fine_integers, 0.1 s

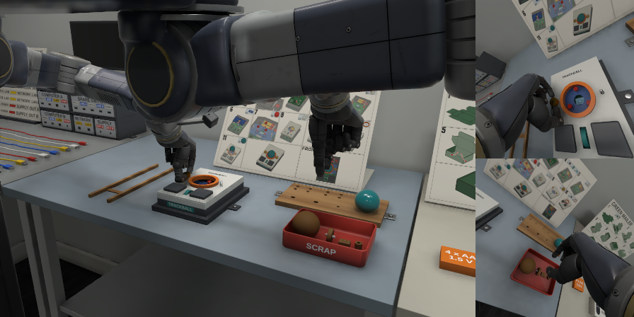R 370 -294 153, 0 0 -100, 100 0 0, 12, tips 15 28 124, 15 66 126, 6 44 74, -10 40 66, -21 39 59. L 425 47 42, 0 0 -100, -95 -31 0, 13, tips 17 -27 106, 17 -66 108, 7 -44 67, -10 -42 58, -22 -40 53. Base. Camera -270 -466 382, 83 45 -32, 47 -88 0
37031,-29410,15332,-22214,-22154,-29,1240,1508,2760,12400,1479,6628,12581,622,4371,7400,-989,4030,6586,-2101,3944,5932,42457,4714,4217,-25385,18501,-12,1280,1693,-2737,10612,1728,-6644,10776,660,-4390,6673,-994,-4216,5847,-2183,-4039,5261,0,0,0

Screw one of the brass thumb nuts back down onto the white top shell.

37009,-29402,15338,-22213,-22154,-33,1223,1516,2715,12403,1463,6596,12573,575,4336,7353,-994,4022,6566,-2073,3942,5929,42404,4640,4471,-25373,18512,-23,388,1793,-3537,10612,1828,-6144,10776,659,-4386,7450,-999,-4049,6562,-2092,-3934,5927,-23,-2,-1
